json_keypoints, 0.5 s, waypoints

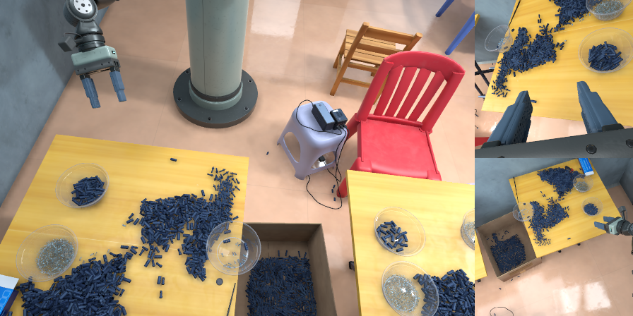R 760 -179 752, 67 35 -65, 25 -94 -24, 59. Camera 1285 160 1377, -54 0 -84, -10 99 7
{"arm": {"points": [679.1, -220.4, 830.3, 750.1, -141.7, 761.5, 769.8, -216.1, 742.4]}}

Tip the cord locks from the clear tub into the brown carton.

{"arm": {"points": [745.5, -322.3, 735.0, 841.1, -282.0, 670.3, 831.5, -322.6, 648.0]}}
